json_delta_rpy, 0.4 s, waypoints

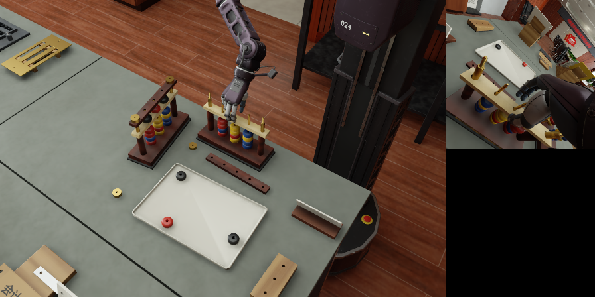R 380 -193 154, 0 -1 -100, 98 19 0, 35, tips 13 15 104, 19 63 105, 5 63 106, -8 34 56, -18 33 50. Base. Camera 1062 458 1061, -46 -48 -75, -72 70 -1

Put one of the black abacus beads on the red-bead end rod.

{"arm": {"position": {"x": 20.5, "y": -1.7, "z": 50.6}, "rotation": {"roll": -0.3, "pitch": 0.3, "yaw": -1.4}, "grip": 0.46, "thumb": {"thumb_x": -0.1, "thumb_y": -0.5, "thumb_z": 0.0}, "index": {"index_x": 0.0, "index_y": 2.0, "index_z": 0.0}, "middle": {"middle_x": 0.0, "middle_y": 1.0, "middle_z": 0.0}, "ring": {"ring_x": 0.0, "ring_y": 0.0, "ring_z": 0.1}, "little": {"little_x": 0.2, "little_y": 0.1, "little_z": 0.0}}, "base": {"forward": 0.0, "left": -0.2, "turn_left": 0.0}}
